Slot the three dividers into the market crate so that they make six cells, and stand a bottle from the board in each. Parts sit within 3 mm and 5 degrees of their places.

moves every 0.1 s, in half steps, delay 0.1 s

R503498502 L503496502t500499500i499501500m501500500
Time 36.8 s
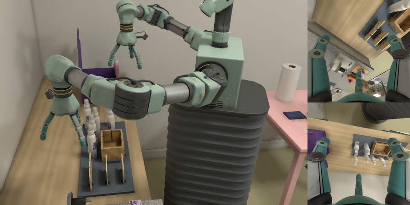C528 R473632596500600500480500402142t500418647i571541647m429541647e506591656 L432651474500600500520500598142t500582647i571459647m429459647e490595434

R511498512 L503496502500486500500t500491500i492505500m508505500
R523498530 L503496502500466500500t500488500i490506500m510506500
R538498554 L503496502500436500500t500489500i490505500m510506500
R552498576 L503496502500412500500t500492500i490505500m509505500
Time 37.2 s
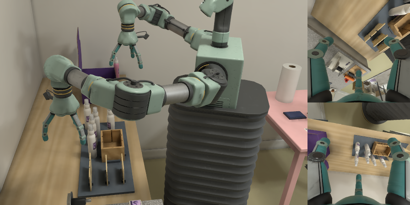C528 R475632599500600500480500402142t500418647i571541647m429541647e507591658 L432651474500600500508500600128t500572647i563464647m437464647e490595434

R563498591 L504498501500394500500t500494500i490505500m510506500
R570496598 L503496502499388502500t500495500i490506500m510506500
R572496599 L504498501497388500500t500495500i491506500m510505500
R570498598 L503496502498388499500t500493500i490506500m510505500
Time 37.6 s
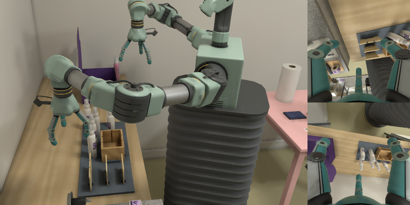C528 R488632617500600500480500402142t500418647i571541647m429541647e524592674 L432651474500600500439500580104t500564647i550471647m450471647e490598433

R569500600 L502498501500398500500t500492500i490506500m510506500
R569498600 L502498501500414500500t500492500i490506500m510506500
R568498599 L505502493500438500500t500492500i490506500m510506500
R565496592 L510510482500460500500t500491500i490506500m510506500
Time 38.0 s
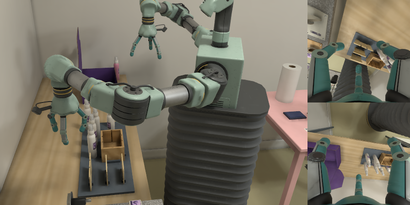C528 R498632633500600500480500402142t500418647i571541647m429541647e539594684 L432651474500600500408500539083t500555647i540477647m460477647e489599434

R557498579 L519522467500470500500t500491500i489506500m511506500
R544498560 L523532453500470500500t500490500i489506500m511506500
R528498537 L529540442500464500500t500488500i489506500m511506500
R513498516 L528544436500460500500t500488500i489506500m511507500
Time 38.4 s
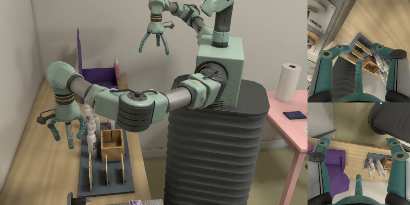C528 R508632647500600499480499402142t500418647i571541647m429541647e558597691 L435656467501600500401501516053t500542647i526485647m473484647e494604428

L528544436500460500500t500487500i495503500m507504500
L528542439500462500500t500487500i495503500m505503500
L526534450499468502500t500487500i496502500m504502500
L520524461499474502500t500496498i493504497m507504497
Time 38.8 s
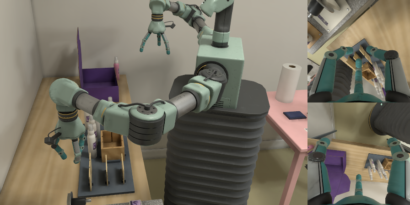C528 R508632648500600500480500402142t500418647i571541647m429541647e559597691 L439664457501600500400501494033t500528647i520488647m481489647e500608423

R504498501 L514514476500484500500t500486494i479512489m521512489
L508506489500492500500t500496499i495503498m505503498
Lt500486495i487508493m513507493
Lt500503503i510494505m489494505
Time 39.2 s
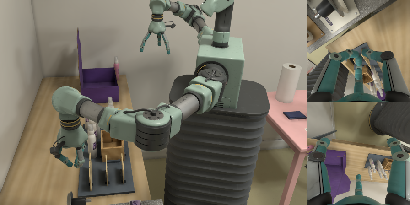C528 R508632648500600500480500402142t500418647i571541647m429541647e559597691 L441667452500600500401500484007t500516644i508495642m493496642e504610420

hold
hold
hold
hold
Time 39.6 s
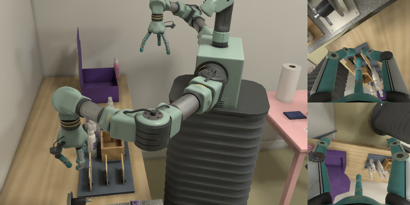C528 R508632648500600500480500402142t500418647i571541647m429541647e559597691 L441667452500600500401500484022t500520646i516491646m484491646e504610420

R504496501 L504494501
hold
R504496501 L504494501
hold
hold
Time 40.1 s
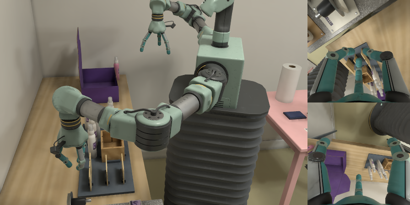C528 R509632648500600500480500402142t500418647i571541647m429541647e559597691 L442666452500600500401500484023t500520646i517490646m483491646e504610420

B500496500
B502486500
B503472500
B505458500
B506447500
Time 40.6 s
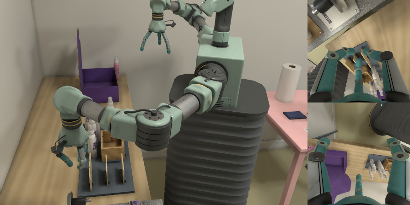C528 R509631651500600501480501402142t500418647i571541647m429541647e560597696 L442667456500600501401500484023t500520646i517490646m483491646e505610425

B507442500
B507442500
B506447500
B505457500
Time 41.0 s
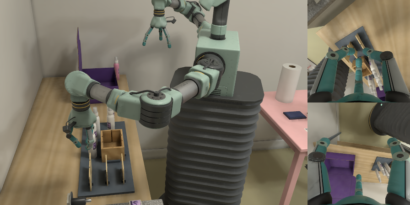C528 R511633677500600499480499402142t500418647i571541647m429541647e562597718 L444665482500600499401500485024t500520646i517490646m483491646e506610448

B503471500
B502487500
hold
hold
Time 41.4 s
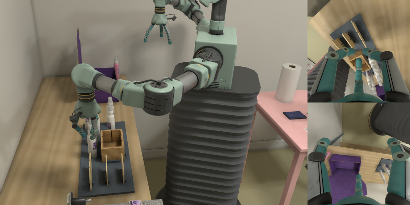C528 R512632690500600499480500402142t500418647i571541647m429541647e562596731 L445666494500600499401500484024t500520646i517490646m483490646e508610460

hold
hold
hold
hold
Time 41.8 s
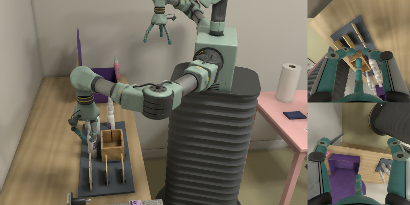C528 R512632688500600500480500402142t500418647i571541647m429541647e563597731 L445666492500600500401500484024t500520646i517490646m483490646e508610460

R503498502
hold
hold
L501518496
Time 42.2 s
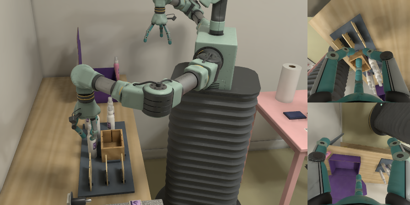C528 R512632689500600500480500402142t500418647i571541647m429541647e563597731 L445666493500600500401500484024t500520646i517490646m483490646e508610460

L500540497
L500570497
L500590500
L501602498
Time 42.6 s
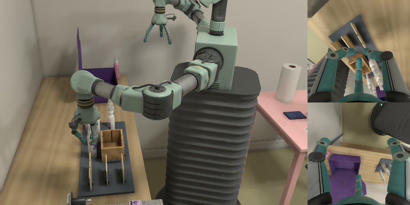C528 R512632688500600500480500402142t500418647i571541647m429541647e563597731 L445673492500600500401500484024t500520646i517490646m483490646e508612460

L501600498
L503582500
L502558501
L502530501
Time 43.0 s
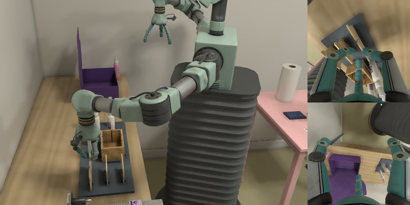C528 R512632688500600500480500402142t500418647i571541647m429541647e563597731 L445691492501600500401501484024t500520646i517490646m483490646e506618461

hold
L504500501
L503498500502500501500
L503498500
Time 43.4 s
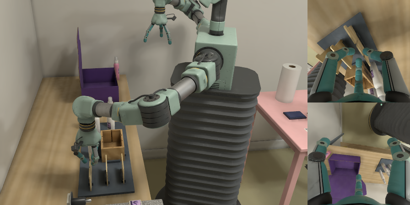C528 R512632688500600500480500402142t500418647i571541647m429541647e563597731 L444695492500600500401500484024t500520646i517490646m483490646e506620462

hold
L502498501t500496500i497502500m503501500
L503510502t500495500i496502500m504502500
L503524502
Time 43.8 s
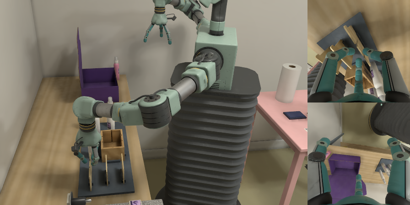C528 R512632688500600500480500402142t500418647i571541647m429541647e563597731 L444695492500600501401500484023t500519646i517490646m483491646e506620461

L503532502t500495500i496502500m504502500
L502530501t500495500i496502500m504502500
L502518501i496502500m504502500
L502506501499500502500t500495500i496503500m504502500
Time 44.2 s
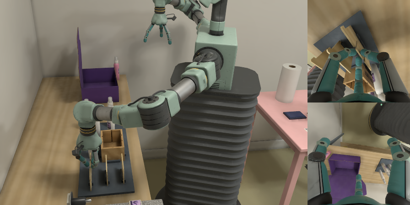C528 R512632689500600500480500402142t500418647i571541647m429541647e563597731 L445700493500600501401500484012t500513647i512493646m488493646e506622462

Lt500501500i496503500m504503500
Lt500501500i496503500m499500500
Li495504500
Lt500498499i497503499m501501499
